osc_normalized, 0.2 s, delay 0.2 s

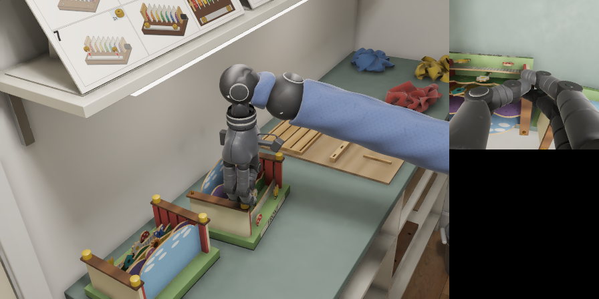R 812 -618 959, 0 -1 -100, 60 80 0, 0, tips 0 -1 171, 15 4 176, -15 4 176. Base. Camera 970 212 1595, -12 -84 -52, -98 19 -7

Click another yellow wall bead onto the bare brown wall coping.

[0.009, -0.009, 0.090, 0.001, 0.003, 0.000, 1.00, 0.000, 0.007, -0.007, 0.000, -0.007, -0.006, 0.000, -0.006, -0.011, 0.000, 0.000, 0.000]
